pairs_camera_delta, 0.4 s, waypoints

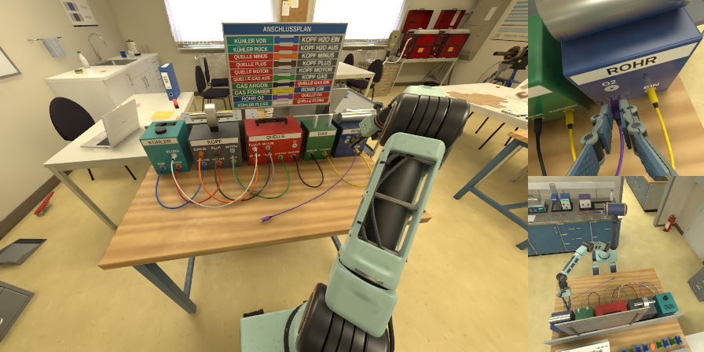R 420 -157 827, -9 25 97, 99 -10 12, 13. Base. Head -9 41. Camera 547, 0 -75 -66

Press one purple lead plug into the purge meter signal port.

position x=-2 y=-11 z=+12 rotation rx=+0.1 ry=+0.1 rz=+0.0 grip=-13 | base forward=+0 left=+0 turn_left=+0.0 | head pan=+0.1 tilt=+0.0
